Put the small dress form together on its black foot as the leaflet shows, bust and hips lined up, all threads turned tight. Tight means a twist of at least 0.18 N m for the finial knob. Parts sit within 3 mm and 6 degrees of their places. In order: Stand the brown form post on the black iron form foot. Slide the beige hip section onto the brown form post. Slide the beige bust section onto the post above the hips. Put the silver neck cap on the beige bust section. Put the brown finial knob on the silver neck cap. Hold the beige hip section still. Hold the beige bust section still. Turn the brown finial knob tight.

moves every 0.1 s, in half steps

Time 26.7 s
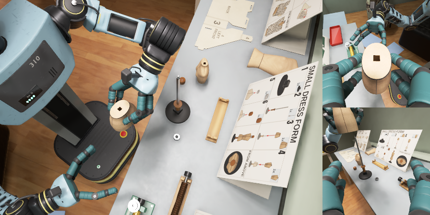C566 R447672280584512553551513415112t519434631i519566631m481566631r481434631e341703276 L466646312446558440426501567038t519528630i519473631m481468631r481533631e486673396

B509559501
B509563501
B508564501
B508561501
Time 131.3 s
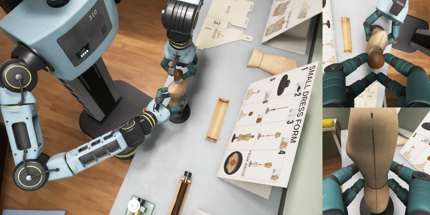C566 R502701349566530569573500431037t518472631i519525631m481528631r481472631e395679282 L504663354500600500409500541022t519518631i519480631m481494627r481507627e523623426

L513500487500632500500e501516484
L511498487500628498500
L507498488500610498500
L503498490500584500500
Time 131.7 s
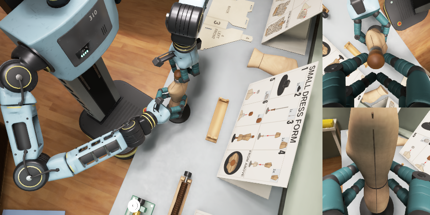C566 R502701348566530569573500431037t518472631i519525631m481528631r481472631e395679282 L507663351500600500461500592022t519518631i519480631m481494627r481507627e523626424

L502500494500550500500
L500500498500524500500
hold
L498498502
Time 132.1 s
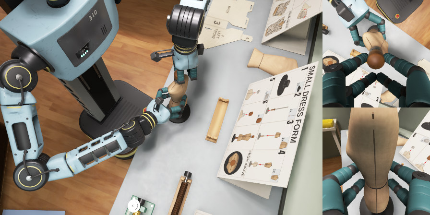C566 R502701348566530569573500431037t518472631i519525631m481528631r481472631e395679282 L507663350500600500483500599022t519518631i519480631m481494627r481507627e523627423

hold
Lt500492497i500513496m500502499r500497499
Lt500497499i500505499m500501500r500499500
L498498504498496500500t500501500i500499500m500499500r500501500
L496498506498478500500t500503500i500497500m500497500r500503500
L496498508498454500500t500505500i500495500m500495500r500505500
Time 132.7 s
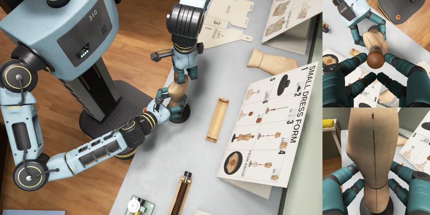C566 R502701348566530569573500431037t518472631i519525631m481528631r481472631e395679282 L507663350500600500479500598026t519520631i519478632m481493627r481508627e523627423

L493498512500420500500t500510499i500491499m500484502r500514502
L491498517500394500500t500507500m500483503r500515503
L487500517500376500500t500504500i500497500m500485503r500514503e499482514
L485500515500370500500i500501500m500491502e497478514
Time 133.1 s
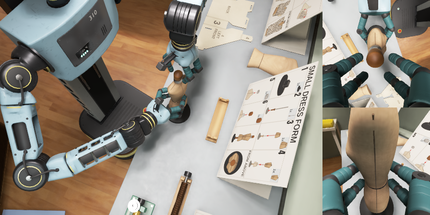C566 R502701348566530569573500431037t518472631i519525631m481528631r481472631e395679282 L505663353500600500424501565041t519528631i519470631m481476630r481523630e523625425

L481500511500370500500m500495501r500505501
L478498509500370502500r500503501
L478498505500370502500
L480498501498368502500
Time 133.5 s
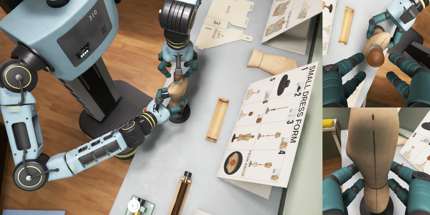C566 R502701348566530569573500431037t518472631i519525631m481528631r481472631e395679282 L502663354500600500400500492039t519528631i519472631m481473631r481527631e522621427

L480498497500368500500e492476496
L480500493500370500500e490474493
L481500489500370500500e487472489
L485500487500370500500e487476487
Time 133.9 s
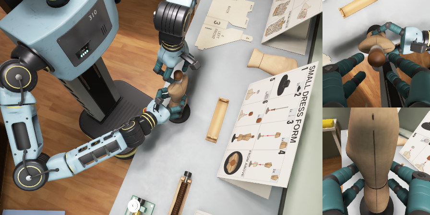C566 R502701348566530569573500431037t518472631i519525631m481528631r481472631e395679282 L499663352500600500435500424039t519528631i519472631m481473631r481527631e521617426

L489498485500368500500e487476487
L493498482498368500500e485474487
L497498482498370500500
L499498482498370500500
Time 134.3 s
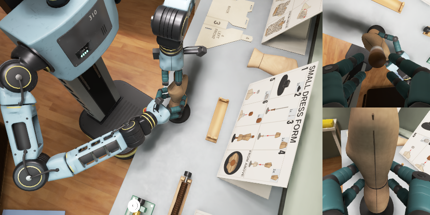C566 R502701348566530569573500431037t518472631i519525631m481528631r481472631e395679282 L498663349500600500498500400039t519528631i519472631m481473631r481527631e518613423

L503498484500370500500
L507498484500370500500
L511500487500370500500
L513498489498368500500e484476495
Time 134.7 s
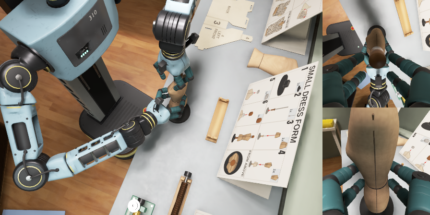C566 R502701348566530569573500431037t518472631i519525631m481528631r481472631e395679282 L500663346500600500576500435039t519528631i519472631m481473631r481527631e516609421

L516498493498368500500e484474497
L518498497500368500500e484474499
L518498499500370500500e486478501
L518500503500370500500e486478503
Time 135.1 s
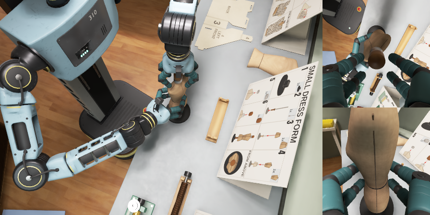C566 R502701348566530569573500431037t518472631i519525631m481528631r481472631e395679282 L503663345500600500600500508039t519528631i519472631m481473631r481527631e513605421

L518500507498370500500e484476507
L517498511498374500500
L513498511500392500500
L509498512500416500500
